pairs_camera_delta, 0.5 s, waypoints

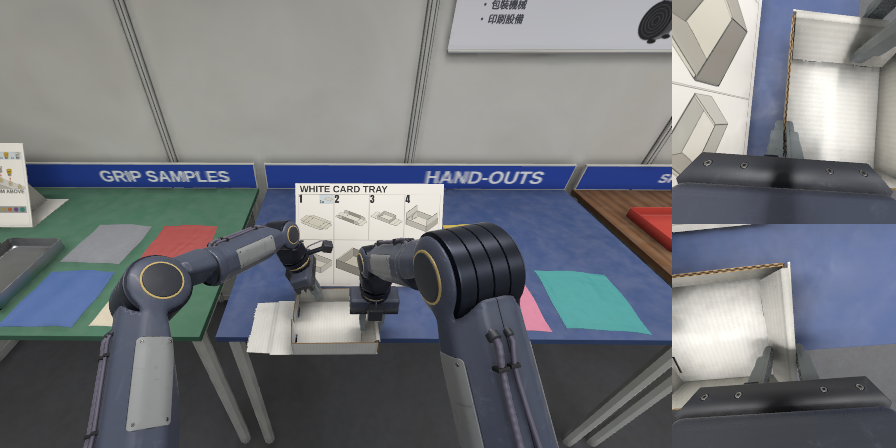R 87 253 784, 0 80 61, 100 0 0, 31. L -47 192 862, 37 74 56, 1 60 -80, 2. Base. Camera 1511, 0 -80 -61

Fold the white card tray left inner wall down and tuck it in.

R: position x=+4 y=+3 z=+1 rotation rx=-0.1 ry=+0.2 rz=+0.2 grip=-9 | L: position x=+0 y=+0 z=+0 rotation rx=+0.1 ry=+0.2 rz=+0.2 grip=-2
